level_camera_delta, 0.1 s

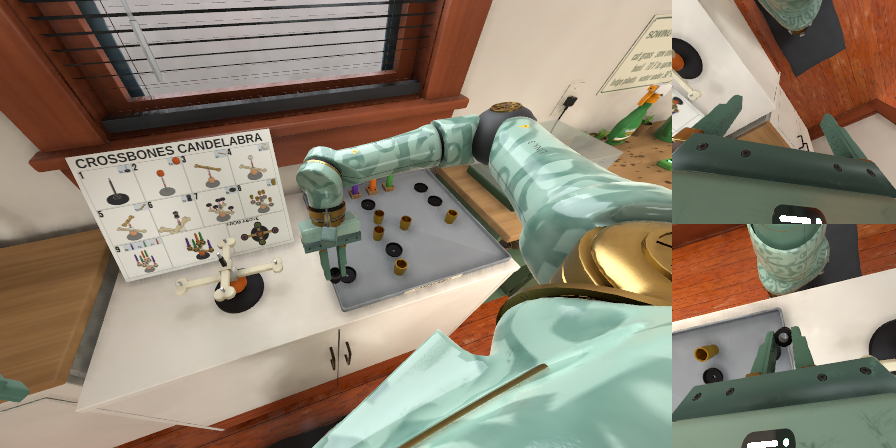R -2 450 275, 10 93 -36, -95 -1 -30, 22. L -348 289 -12, 0 100 0, -45 0 -89, 110. Base. Head -37 48. Camera 552, 0 74 67, 100 0 0

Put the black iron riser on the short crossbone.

R453480499500500501494 L500500500500500500500 B500500500 E500500
